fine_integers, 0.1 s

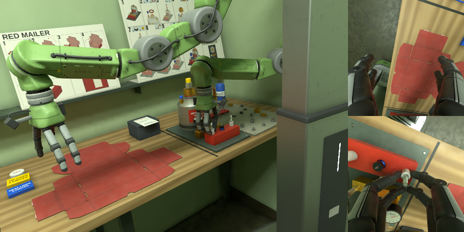R 231 213 58, 0 -1 -100, -52 85 0, 16, tips 19 -16 147, 18 16 147, -18 8 143, -18 -8 143. L 73 764 179, 0 0 -100, 92 40 0, 126, tips 18 74 147, 18 -74 147, -18 -74 147, -18 74 147. Base. Camera -633 701 458, 88 -35 -31, -41 -91 -12
23084,21304,5849,8535,-30212,77,1603,1876,-1609,14687,1842,1595,14704,-1842,808,14328,-1842,-788,14334,7270,76369,17921,17252,26245,-24,12610,1843,7400,14657,1842,-7408,14653,-1842,-7407,14654,-1842,7408,14654,0,0,0

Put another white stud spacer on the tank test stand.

23119,21307,5994,8660,-30170,90,2689,1876,-2173,14687,1842,2179,14704,-1842,1659,14479,-1842,-1639,14484,7272,76377,17911,17251,26241,-17,12610,1843,7402,14656,1842,-7410,14652,-1842,-7410,14652,-1842,7410,14652,5,-2,0
